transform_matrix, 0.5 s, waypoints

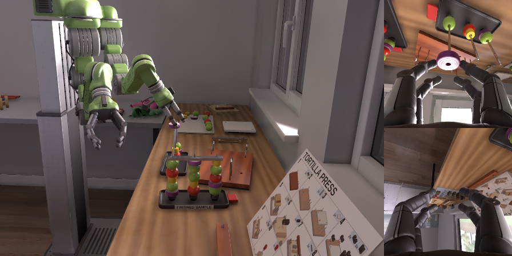R 273 -610 247, 26 -64 -72, 93 38 0, 44, tips 18 -30 147, 18 30 147, -18 30 146, -18 -30 147. L 465 -272 225, 51 14 -85, -27 96 0, 41, tips 19 28 146, 18 -28 147, -18 -21 145, -18 20 145. Base. Camera 537 -1549 585, -1 96 -29, 100 2 2
right matrix: -0.273 0.927 0.258 0.273 0.669 0.376 -0.641 -0.610 -0.691 -0.002 -0.723 0.247; gripper: 0.044; thumb: 0.018 -0.030 0.147; index: 0.018 0.030 0.147; middle: -0.018 0.030 0.146; ring: -0.018 -0.030 0.147
left matrix: -0.818 -0.268 0.509 0.465 -0.225 0.963 0.145 -0.272 -0.529 0.004 -0.849 0.225; gripper: 0.041; thumb: 0.019 0.028 0.146; index: 0.018 -0.028 0.147; middle: -0.018 -0.021 0.145; ring: -0.018 0.020 0.145
base: 0.000 0.000 0.000

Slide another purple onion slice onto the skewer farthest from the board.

right matrix: -0.273 0.927 0.258 0.273 0.668 0.376 -0.642 -0.610 -0.692 -0.003 -0.722 0.247
left matrix: -0.819 -0.260 0.511 0.464 -0.222 0.965 0.135 -0.271 -0.528 -0.003 -0.849 0.180; gripper: 0.026; thumb: 0.019 0.022 0.145; index: 0.018 -0.019 0.145; middle: -0.018 -0.020 0.145
